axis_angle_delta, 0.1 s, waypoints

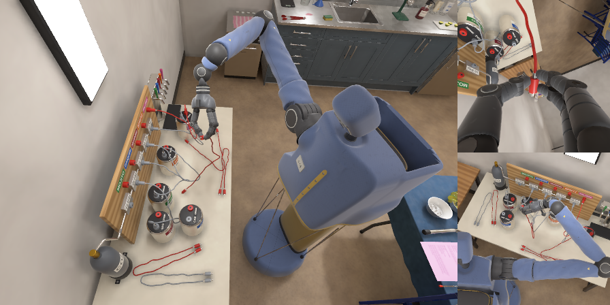R 521 -302 639, 16 67 -72, -76 55 34, 9, tips 0 -17 176, 15 13 178, -15 17 178. Base. Camera 657 349 1460, -21 -53 -82, -95 29 6

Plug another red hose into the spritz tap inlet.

position: 0.2 0.8 2.2; rotation: 0.47 -0.03 -0.88 1.4; gripper: 0.0; thumb: 0.0 2.4 -1.2; index: 0.0 -1.9 -0.9; middle: 0.0 -2.0 -0.9
base: 0.0 0.0 0.0
